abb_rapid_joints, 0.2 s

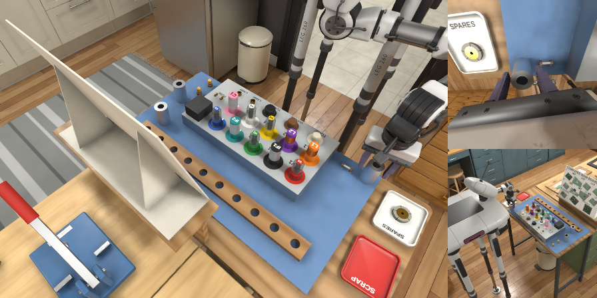R joints -103 93 83 114 85 95 159, 553 321 927, 0 0 -100, 17 -99 0, 53. Torso joints 612. Base. Camera 1123 299 1572, -45 -39 -80, -66 75 0
MoveAbsJ [-102.7,92.9,83.1,113.8,84.5,95.0,158.8], vmax, fine, tool0;
g_MoveTo 52.7;
Set_torso [612.2];
Set_base [0.0,0.0,0.0];

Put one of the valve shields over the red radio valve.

MoveAbsJ [-102.8,92.5,83.8,114.0,85.2,94.6,158.7], vmax, fine, tool0;
Set_base [-0.1,-0.2,0.0];
